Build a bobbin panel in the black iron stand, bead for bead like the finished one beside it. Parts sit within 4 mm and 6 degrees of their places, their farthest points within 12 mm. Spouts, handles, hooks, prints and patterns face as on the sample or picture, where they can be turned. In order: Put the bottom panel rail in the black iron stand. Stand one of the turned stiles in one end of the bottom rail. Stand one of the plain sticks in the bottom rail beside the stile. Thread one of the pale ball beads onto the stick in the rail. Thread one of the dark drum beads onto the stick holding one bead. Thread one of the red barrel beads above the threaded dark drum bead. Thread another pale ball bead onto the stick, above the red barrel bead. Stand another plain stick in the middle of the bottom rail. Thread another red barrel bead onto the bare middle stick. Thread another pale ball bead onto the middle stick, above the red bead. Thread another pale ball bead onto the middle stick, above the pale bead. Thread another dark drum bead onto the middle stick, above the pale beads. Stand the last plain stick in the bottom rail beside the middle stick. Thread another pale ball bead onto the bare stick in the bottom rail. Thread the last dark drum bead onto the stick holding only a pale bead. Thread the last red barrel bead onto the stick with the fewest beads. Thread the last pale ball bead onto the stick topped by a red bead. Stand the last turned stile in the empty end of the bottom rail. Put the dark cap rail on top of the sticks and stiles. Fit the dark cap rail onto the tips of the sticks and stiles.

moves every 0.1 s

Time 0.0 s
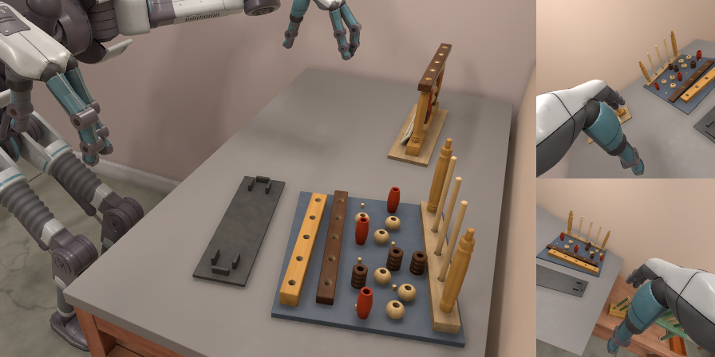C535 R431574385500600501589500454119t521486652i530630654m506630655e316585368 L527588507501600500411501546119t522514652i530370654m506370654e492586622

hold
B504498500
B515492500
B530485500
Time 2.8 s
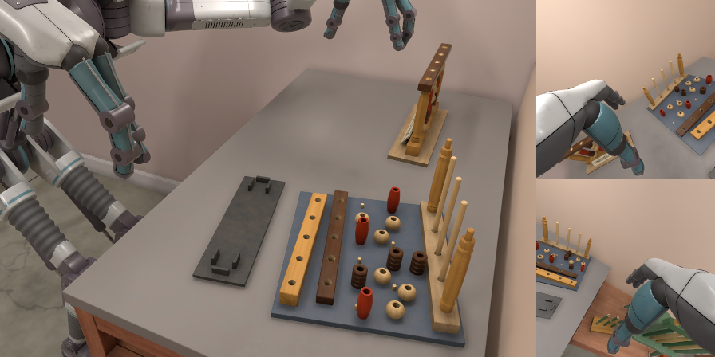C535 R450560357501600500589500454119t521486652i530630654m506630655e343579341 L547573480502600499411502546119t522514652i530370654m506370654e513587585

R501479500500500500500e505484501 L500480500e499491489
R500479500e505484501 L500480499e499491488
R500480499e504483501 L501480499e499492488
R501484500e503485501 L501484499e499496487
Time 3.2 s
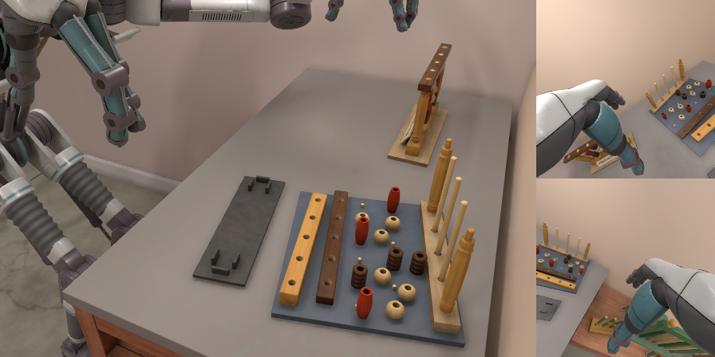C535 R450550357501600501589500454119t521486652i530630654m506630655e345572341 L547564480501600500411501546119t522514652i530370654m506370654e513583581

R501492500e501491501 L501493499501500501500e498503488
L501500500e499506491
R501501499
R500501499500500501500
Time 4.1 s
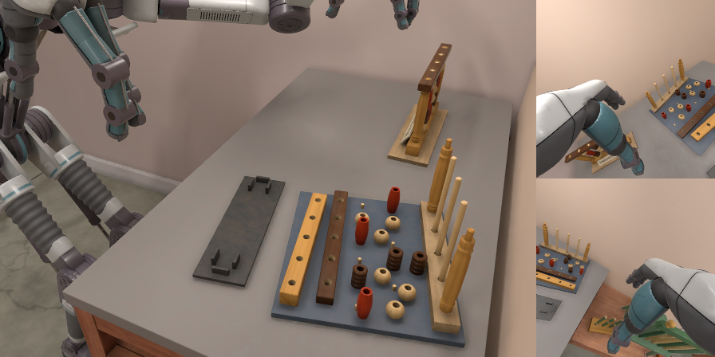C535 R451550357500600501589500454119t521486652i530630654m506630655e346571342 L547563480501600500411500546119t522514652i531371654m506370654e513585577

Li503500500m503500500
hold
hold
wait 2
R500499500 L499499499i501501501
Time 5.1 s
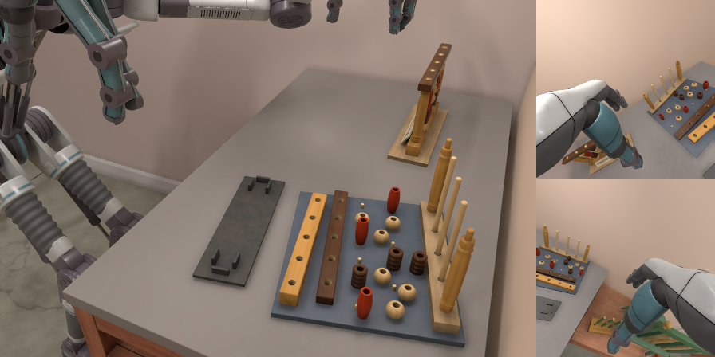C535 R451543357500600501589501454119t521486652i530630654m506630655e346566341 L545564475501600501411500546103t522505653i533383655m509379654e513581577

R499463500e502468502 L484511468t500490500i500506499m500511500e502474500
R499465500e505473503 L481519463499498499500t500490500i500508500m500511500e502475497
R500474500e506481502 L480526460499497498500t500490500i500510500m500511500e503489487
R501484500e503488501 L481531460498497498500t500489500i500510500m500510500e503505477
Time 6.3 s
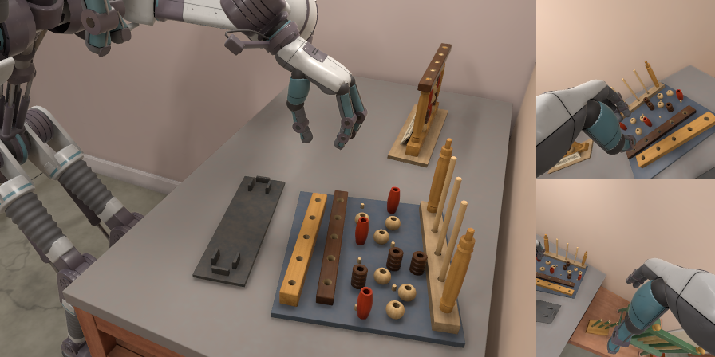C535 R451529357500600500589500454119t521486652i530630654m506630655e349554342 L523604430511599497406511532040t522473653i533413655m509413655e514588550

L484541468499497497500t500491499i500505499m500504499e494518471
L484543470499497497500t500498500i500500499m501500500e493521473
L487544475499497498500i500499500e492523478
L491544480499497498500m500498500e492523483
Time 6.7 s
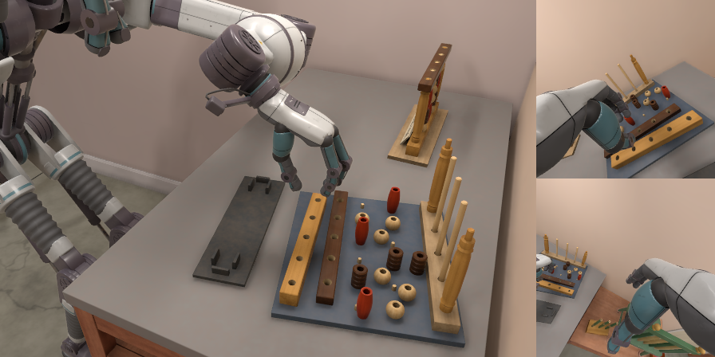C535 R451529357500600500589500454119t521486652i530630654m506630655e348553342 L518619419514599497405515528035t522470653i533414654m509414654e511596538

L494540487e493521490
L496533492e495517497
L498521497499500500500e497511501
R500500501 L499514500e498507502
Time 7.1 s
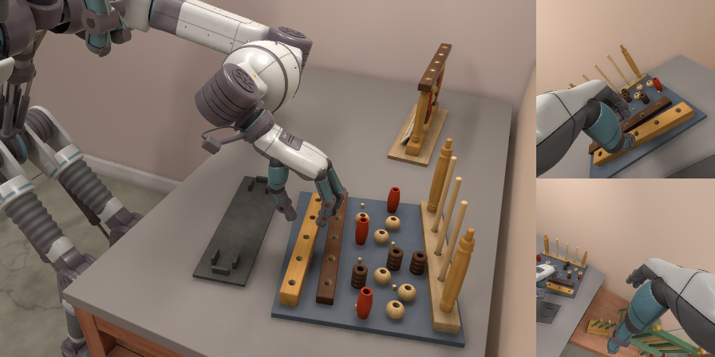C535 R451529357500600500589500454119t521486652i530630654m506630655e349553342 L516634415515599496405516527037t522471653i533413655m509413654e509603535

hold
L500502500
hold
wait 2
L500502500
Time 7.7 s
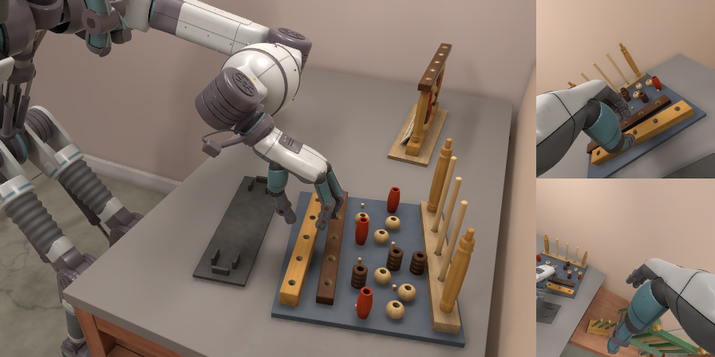C535 R451530357500600500589500454119t521486652i530630654m506630655e348553342 L516635415515599496405516527037t522471653i533413655m509413654e509604536

L500506499
L500513498
L500518498499501499500
L500521499
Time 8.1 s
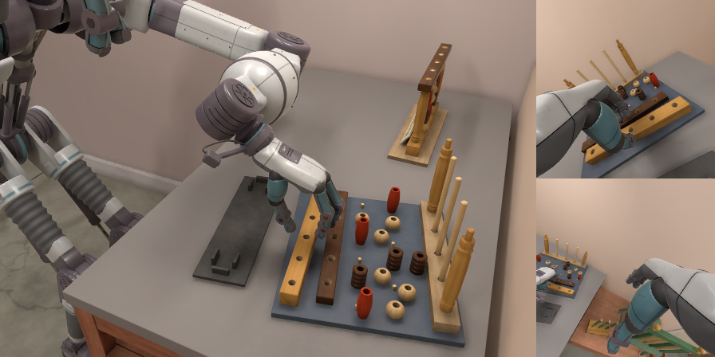C535 R451530357500600500589500454119t521486652i530630654m506630655e348553342 L516640414516599495405517527037t522471653i533413655m509413654e508606536

L501521500t500498500i500502500m500501500e498508503
L501516500t500494500i500505500m500504500
L500510500i500505500
Lt500495500i500505500m500504500
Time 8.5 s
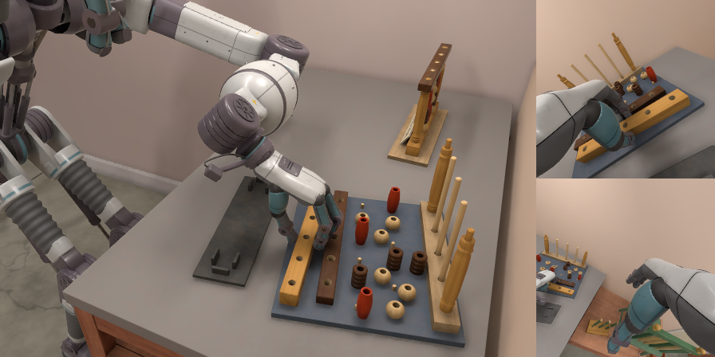C535 R451529357500600500589500454119t521486652i530630654m506630655e349554342 L516646414516599495405517527029t522466653i534417655m509416654e507609537

Lt500501500i500500499m500504501
Lt500495499i500504499m500502500
L500502500t501483495i499509497m500506497
L500501500t503473491i498514496m499511495
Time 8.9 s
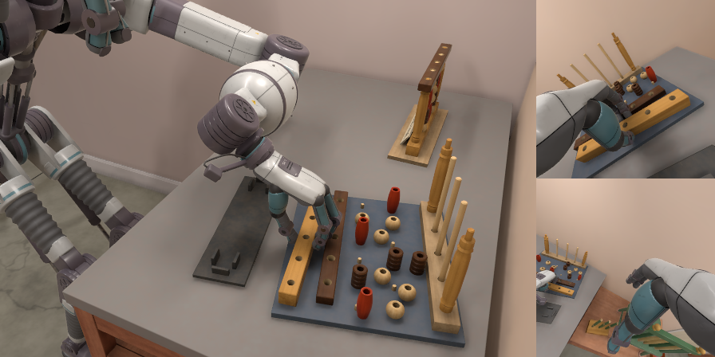C535 R451529357500600500589500454119t521486652i530630654m506630655e349554342 L516646414516599495405517527026t521465653i534418654m509418654e507609537

L500497500t503472491i498515496m499512495
L500491500m499512495
L500481499
L499473500t503472491e504486496
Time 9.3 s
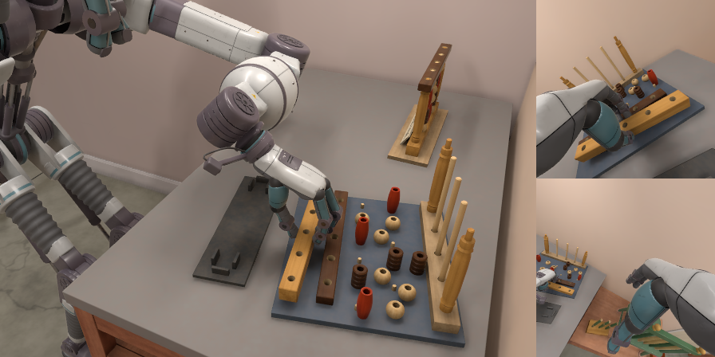C535 R451530357500600500589500454119t521486652i530630654m506630655e349554342 L516641414516599495405517527025t521464653i534419654m509418654e508608537

L496472503e504485497
L490476507e503489500
L479484514e502496504
L469490521501499500500e501501506
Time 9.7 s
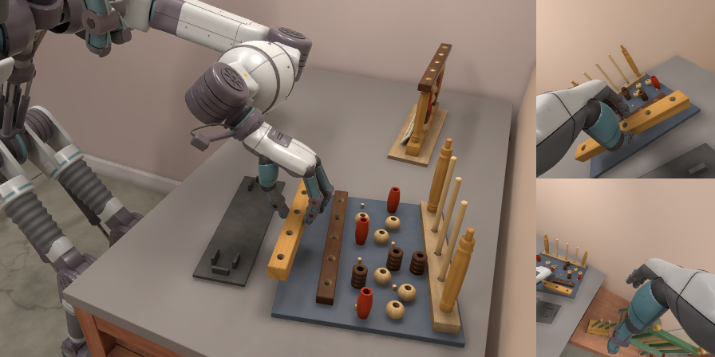C535 R451530357500600500589500454119t521486652i530630654m506630655e348553342 L510633418516599495405517527025t521464653i534419654m509418654e509604537

L461496526e500505507
L456498529e498508507
L457503529501499501500e497510506
L461506526e500502504
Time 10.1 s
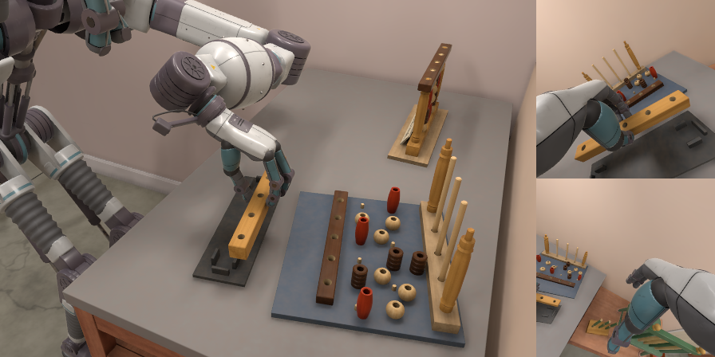C535 R451529357500600500589500454119t521486652i530630654m506630655e348553342 L493633429516599495405517526025t521464653i534419654m509418654e508607541

L472512518501499500500e503493503
L482515511e502495502
L492514505e500501502
L497512502e499505502
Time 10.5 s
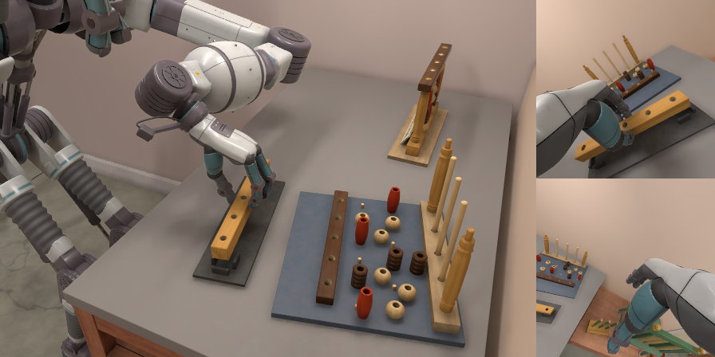C535 R451530357500600500589500454119t521486652i530630654m506630655e348553342 L486638434517598495405517526025t521464653i534419654m509418654e509606542

L500506500e500502501
hold
hold
hold
hold
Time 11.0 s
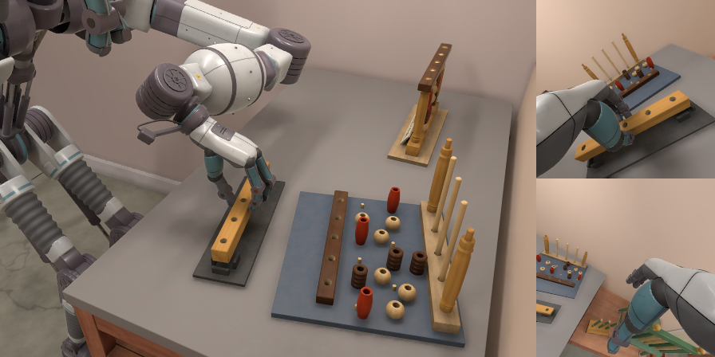C535 R451529357500600500589500454119t521486652i530630654m506630655e349553342 L486639434516599496405517526025t521464653i534419654m509418654e509607542

L500501500499499501500
L500502501498499502500
L501505501498499502500
L501506501498500502500
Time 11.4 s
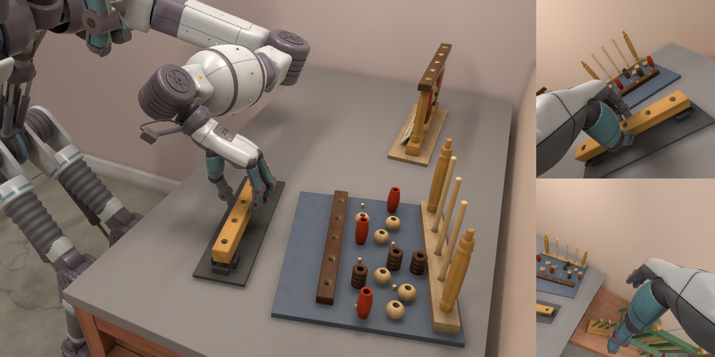C535 R451530357500600500589500454119t521486652i530630654m506630655e349553342 L487641434514599494404515524025t521464653i534419654m509418654e508608543

L500507500
L500507500
L499508500
L500509500
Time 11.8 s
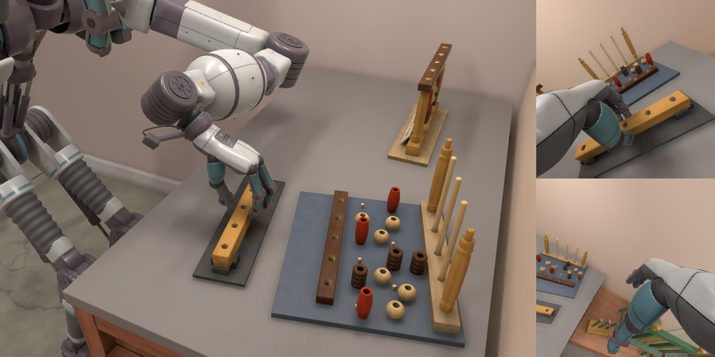C535 R451530357500600500589500454119t521486652i530630654m506630655e349553342 L486644434513599493404514524025t521464653i534419654m509418654e508610545

L500508500
L500506500
L500503500
hold
hold
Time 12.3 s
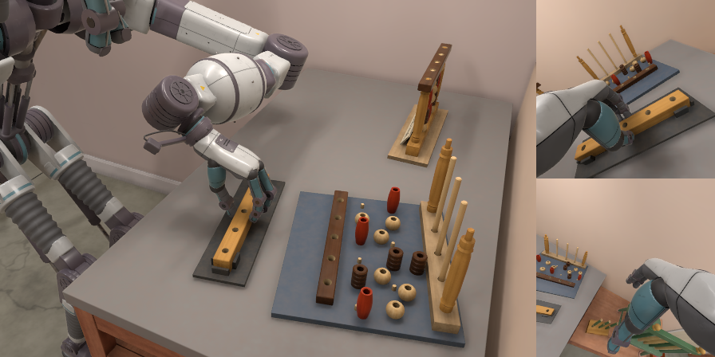C535 R451530357500600500589500454119t521486652i530630654m506630655e349553342 L487646434513599493404515524026t521465653i534418654m509418654e507612545

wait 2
Lt502486496i499507498m500506498
Lt499500500i500501500m500501500
Lt500501500i500499500m500499500
L499499500
L499497500t500500499i500499500m500499500
L500494500i500499500m500499500e502494498
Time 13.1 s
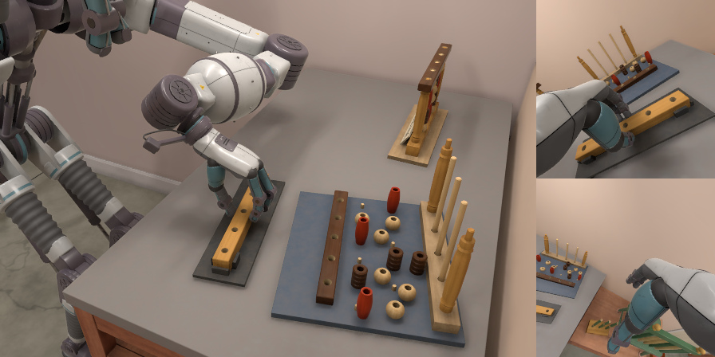C535 R451530357500600500589500454119t521486652i530630654m506630655e349553342 L486646434513599493404515524030t521467653i534417655m509416654e507612545

L500489500t500504500i500495500m500495500e503492497
L500486500t500510500i500492500m500492500e502492496
L500487500t500508500i500494500m500494500e501495497
L501491500t500504500m500498500e501495498
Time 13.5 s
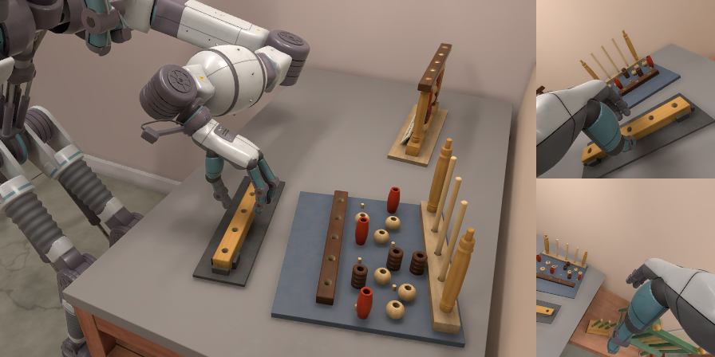C535 R451529357500600500589500454119t521486652i530630654m506630655e349553342 L486641434513599493404515524045t521475653i534409655m509409654e508609544

hold
L500499500
L500500500
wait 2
Lt501504501i499494501m500505498
Lt500515502i495482502m498520485
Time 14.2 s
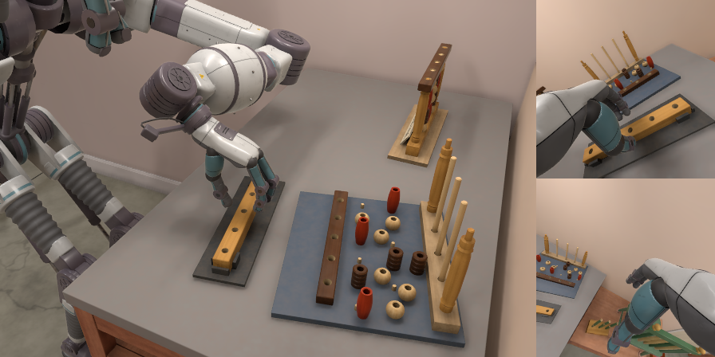C535 R451529357500600500589500454119t521486652i530630654m506630655e349554342 L486640434513599493404515524047t521476653i534407655m509411653e508608544

Lt500525501i493474501m498534461
Lt501528499i491472497m500527451
Lt501522498i493482497m501513460
Lt500514497i495490497m501503483
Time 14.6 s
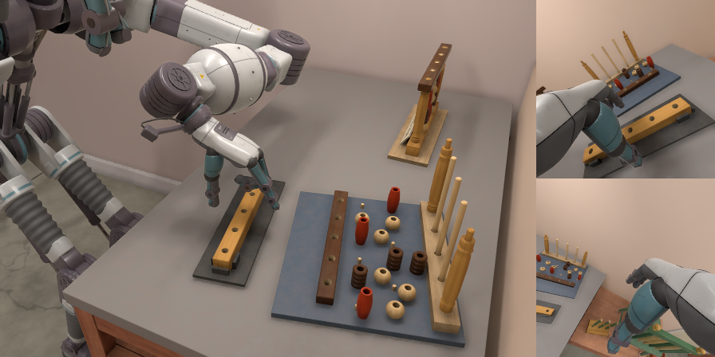C535 R451529357500600500589500454119t521486652i530630654m506630655e349554342 L486640434513599493404515524077t522508653i524375654m508445601e508608544

Li498496499m501501493
Lm500500496
Lt500501500
Lt500494501i500501500
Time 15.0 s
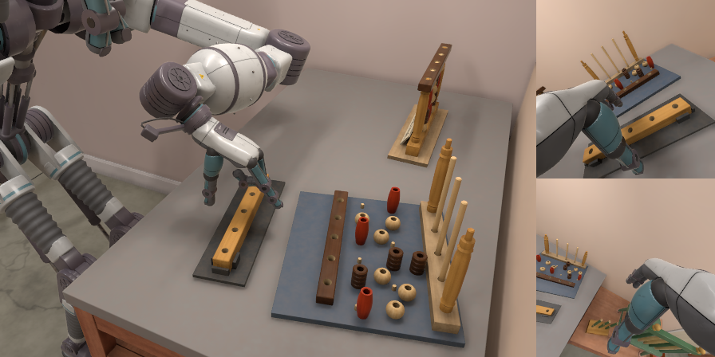C535 R451530357500600500589500454119t521486652i530630654m506630655e349554342 L486640434513599493404515524084t521514652i522371653m508446593e508608544

L504498500t500489502i499504501
L509496500t500488501i499506501
L518491501t500489500i500506500
L526487501t500490500i500506499
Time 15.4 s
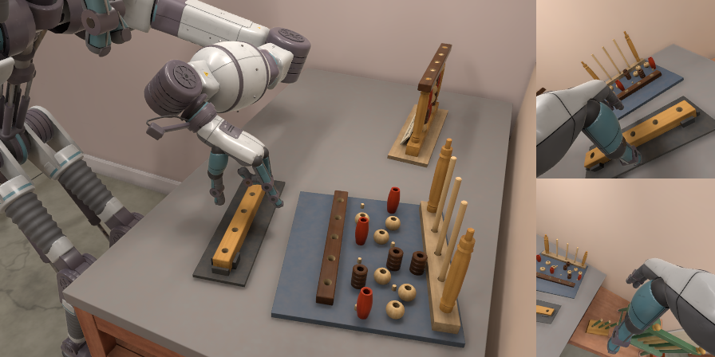C535 R451530357500600500589500454119t521486652i530630654m506630655e349554342 L490638434513599493404515524066t521500653i521381656m508446593e509607546

L536480501500500501500t500489500i500507499e507482515
L543477502501500502500t500489500i500508499e507479517
L548473501501500502500t500489500i500509500e507478517
L549472501501500502500t500490500i500510500e506479515
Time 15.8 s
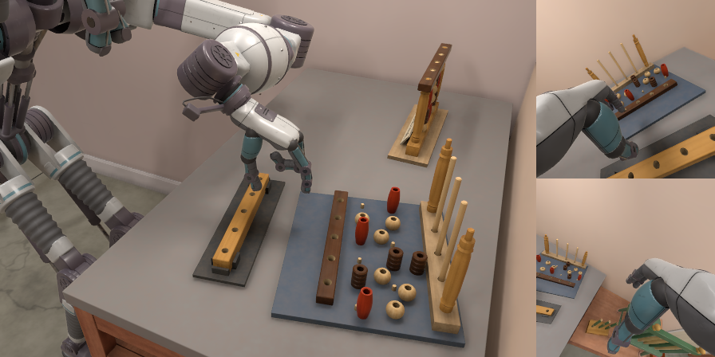C535 R451529357500600500589500454119t521486652i530630654m506630655e349553342 L507629435511599494404512524047t521486653i521392655m508446593e512599552

L549472501501500502500t500491500i500510500e505481512
L549471502500500502500t500492500i500510500e504480510
L548471502500500502500t500492500i500510500e504480509
L549471502501500502500t500491500i501511500e504480506
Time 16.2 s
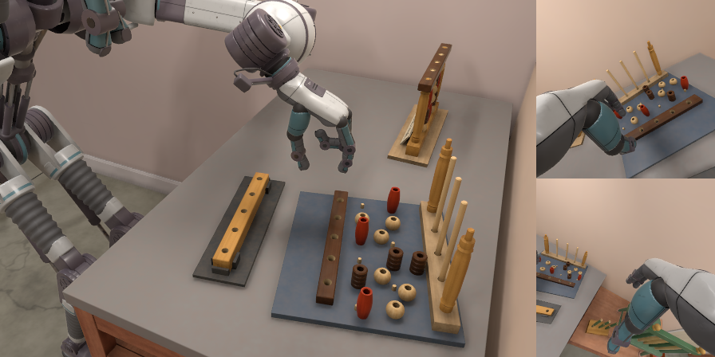C535 R451529357500600500589500454119t521486652i530630654m506630655e348553342 L527617435507600496403508525030t521476653i521405655m508446593e514591556

L549472502501500502500t500493500i501511500e503482502
L549472501501500502500t501495499i501507499m500500499e503482500
L549472501t500501500i500501500m500499500e503481498
L549473501501501501500t500499500i500501500m500500501
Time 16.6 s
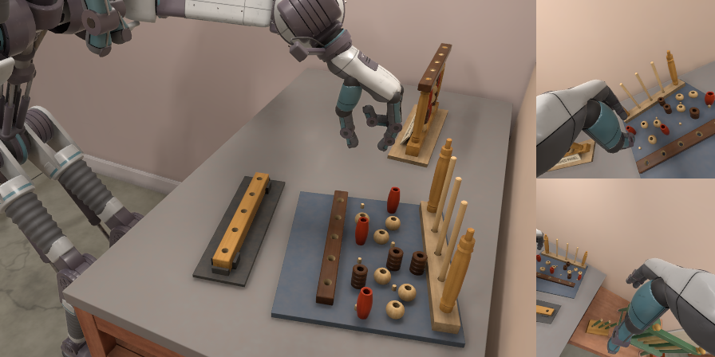C535 R451530357500600500589500454119t521486652i530630654m506630655e349554342 L547606436504600498403504525018t522469653i523414654m508446592e515583556

L550472501500501501500t500492499i501509499m500500499
L549473501500500502500t500499500i500501500m500500501
L546478502t500497500i500502500m501500500
L541484501501500500500t500504501i499497501m500500501e500485490
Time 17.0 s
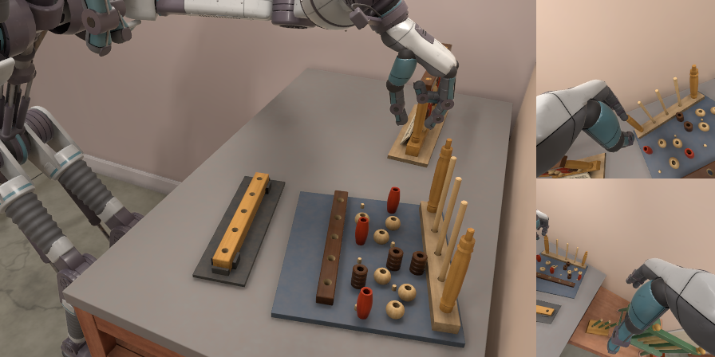C535 R451529357500600500589500454119t521486652i530630654m506630655e349554342 L567595437500600499403501525014t521466653i523417654m509446593e516576552

L534495501e500490493
L525505500500500499500
L513512500t500501500
L505511500
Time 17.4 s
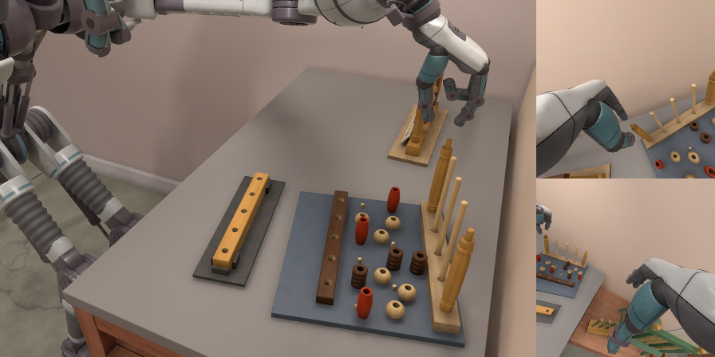C535 R451530357500600500589500454119t521486652i530630654m506630655e349554342 L578595437500600500403500526017t521468654i523416655m508446593e516574549

hold
hold
L499500499500500500500
hold
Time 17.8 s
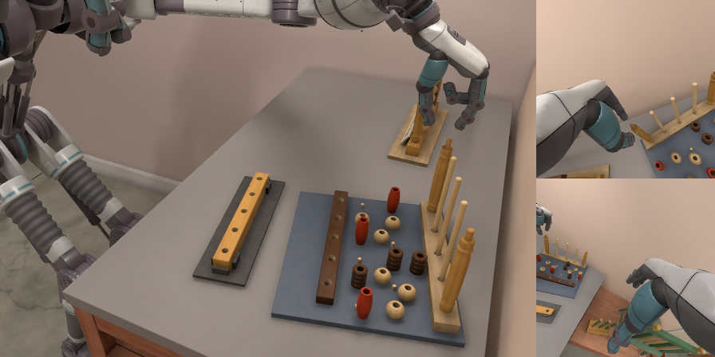C535 R451529357500600500589500454119t521486652i530630654m506630655e349554342 L578597437501600500403501526017t521468653i523416655m508446593e516575550

hold
hold
hold
L503503500
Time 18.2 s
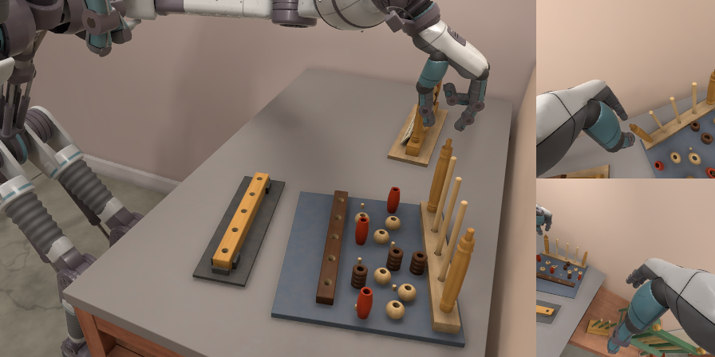C535 R451529357500600500589500454119t521486652i530630654m506630655e349554342 L578597437501600500403501526017t521468653i523416655m508446593e516575550

L507507500
L509515499499500501500
L509521499
L506526500
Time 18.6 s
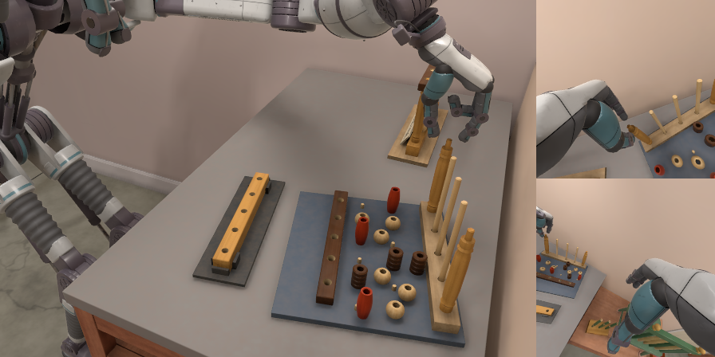C535 R451530357500600500589500454119t521486652i530630654m506630655e349554342 L582604437500600499403500526017t521468653i523416655m508446593e515578549

L502525500t500497500i500503500
L499520500t500494500i501506500e500507502
L500512500i501506500
L500505500t500495500i501506500
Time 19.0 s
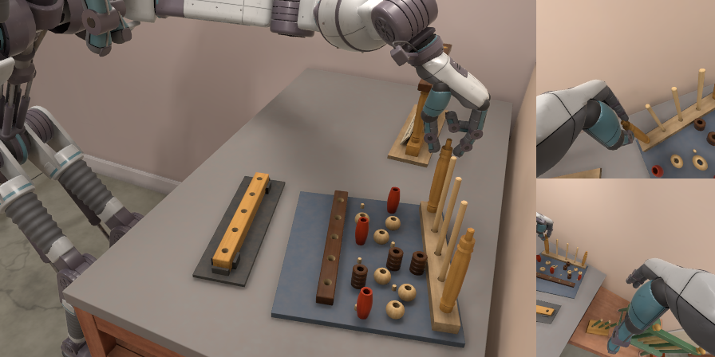C535 R451529357500600500589500454119t521486652i530630654m506630655e349554342 L582611437500600499403500526008t522463653i524422655m508446593e515582550

Lt500495500i501506500
L500500500t500495500i501506500
Lt500496499i500505499
Lt501490496i501511496m500500497
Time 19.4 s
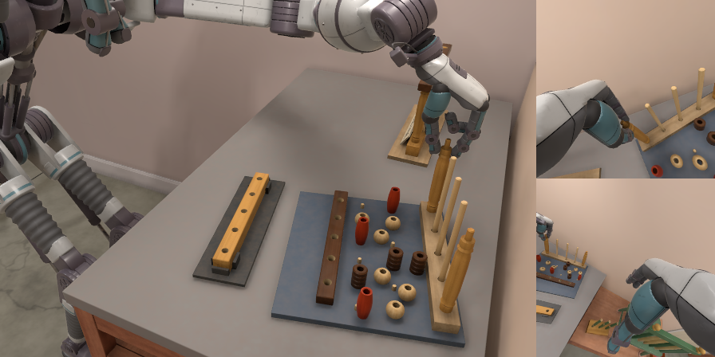C535 R451529357500600500589500454119t521486652i530630654m506630655e349554342 L582611437500600499403500526005t521461654i524425656m508446593e515582550

L500496500t502483494i503517493m500501496
L500489500t502481494i503518493m500500496
L498478499t502481494m500500496
L494471498m500500496
